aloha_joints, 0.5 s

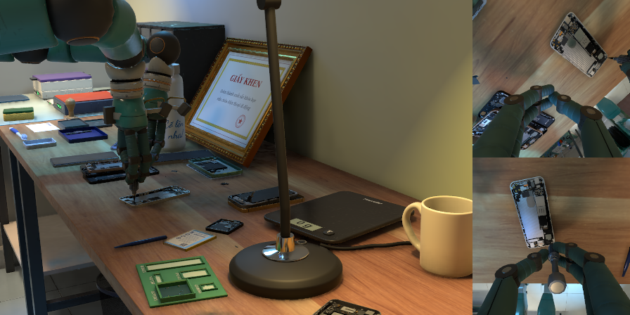R joints 116 56 -91 100 96 -75 154, 515 -114 65, 0 0 -100, 7 -100 0, 4, tips 0 -11 145, 12 10 146, -12 11 145. L joints 108 27 -70 47 -81 95 -95, 581 20 57, -28 -12 -95, -70 -65 29, 0, tips 0 4 144, 12 -4 146, -12 -4 146. Torso joints 382. Base. Camera 172 -1256 391, 43 87 -25, 90 -45 -2
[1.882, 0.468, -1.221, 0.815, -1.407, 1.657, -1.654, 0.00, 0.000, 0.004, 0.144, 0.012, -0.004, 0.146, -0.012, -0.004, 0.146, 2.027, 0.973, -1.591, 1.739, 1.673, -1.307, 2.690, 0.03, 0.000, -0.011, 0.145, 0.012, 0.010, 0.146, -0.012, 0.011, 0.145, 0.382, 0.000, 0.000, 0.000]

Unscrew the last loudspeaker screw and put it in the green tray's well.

[1.882, 0.467, -1.221, 0.813, -1.407, 1.657, -1.655, 0.00, 0.000, 0.004, 0.143, 0.012, -0.003, 0.146, -0.012, -0.004, 0.145, 2.025, 0.973, -1.591, 1.740, 1.673, -1.307, 2.689, 0.00, 0.000, 0.009, 0.134, 0.012, -0.006, 0.138, -0.012, -0.006, 0.138, 0.382, 0.000, 0.000, 0.000]
